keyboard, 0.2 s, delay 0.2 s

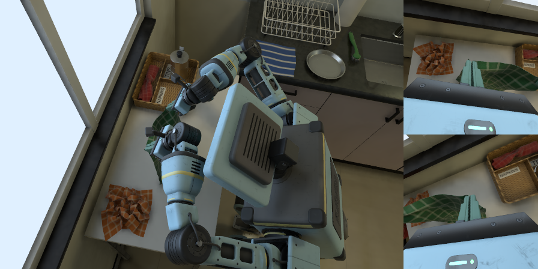R -52 939 656, -57 81 18, 32 2 95, 2. L -115 930 470, -60 78 18, 29 1 96, 2. Base. Camera 1183, 6 87 50, 100 -7 0

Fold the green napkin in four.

R> a19 r23 w7 i1 q2 j4 L> a12 r20 w3 i1 q2 j3 x1
